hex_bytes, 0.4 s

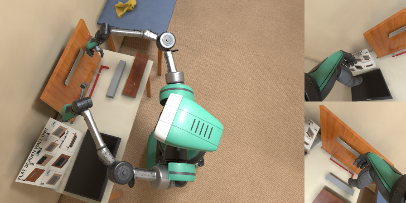R -356 1084 723, 6 99 -10, -98 7 17, 47, tips 15 16 124, 21 78 125, 4 78 125, -12 79 122, -27 81 109. L -409 1015 325, 1 100 0, 100 -1 -5, 48, tips 15 -15 125, 21 -78 125, 4 -79 126, -12 -79 122, -27 -81 109. Base. Camera 2302, -2 93 36, 100 2 0

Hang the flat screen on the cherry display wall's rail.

80580280080080080080F8008008008008008008008008008008008008008008007FB7FD8018008008007ED800800800800800800800800800800800800800800800A79BB6794
